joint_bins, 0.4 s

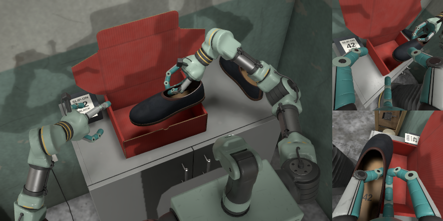R joints 75 31 -47 89 134 -102 105, 549 -56 209, 2 74 -67, 95 -23 -22, 2, tips 0 -12 145, 7 3 143, -3 6 142. L joints 53 52 -14 119 -119 95 -64, 510 216 262, 53 -68 -50, -20 -68 71, 100, tips 0 58 147, 50 -29 147, -50 -29 147. Torso joints 264. Base. Camera -324 308 1302, 57 -23 -79, -40 -92 -2

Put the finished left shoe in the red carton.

131 119 119 124 116 128 134 22 128 128 128 128 128 128 128 128 128 128 128 128 128 128 128 128 180 128 128 128 128 128 128 128 128 128 128 128 128 128
